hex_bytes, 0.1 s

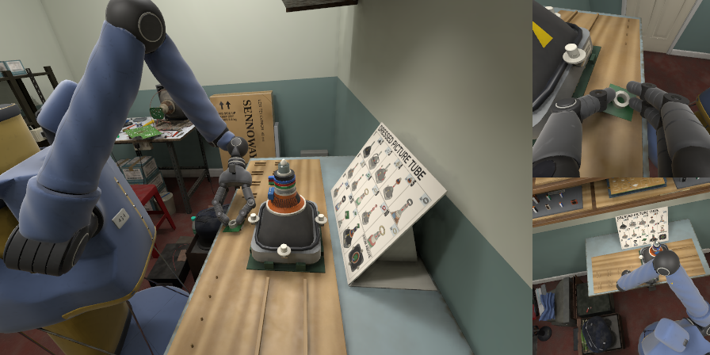R -146 479 631, -6 59 -80, -100 -1 6, 19, tips 0 -21 176, 15 18 176, -15 24 178. Base. Camera 522, -4 48 88, 100 8 0

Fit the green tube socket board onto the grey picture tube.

80C8057F8800800800FA98008008008007E77F5800800800800800800
